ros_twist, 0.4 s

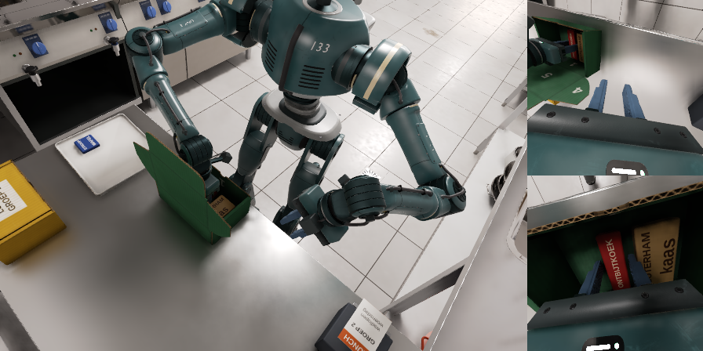R 452 -36 22, -1 1 -100, 9 100 0, 45. L 453 241 187, 12 -44 -89, 15 89 -42, 29. Base. Camera 803 318 806, -55 -27 -79, -58 80 13

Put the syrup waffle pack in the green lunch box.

right_twist: {linear: {x: -0.024, y: -0.031, z: 0.193}, angular: {x: 0.00, y: 0.00, z: 0.05}}
right_gripper: {position: 0.052}
left_twist: {linear: {x: 0.000, y: 0.000, z: 0.000}, angular: {x: 0.00, y: 0.00, z: 0.00}}
left_gripper: {position: 0.029}
cmd_vel: {linear: {x: 0.000, y: 0.000}, angular: {z: 0.000}}
